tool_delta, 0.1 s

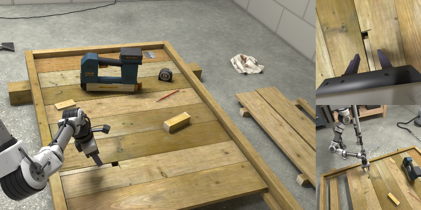R -115 1025 1024, 36 92 13, 34 0 -94, 52. Camera 1224, 7 59 80, 99 -11 0

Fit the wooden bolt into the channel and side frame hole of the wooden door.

R513500470500499500503
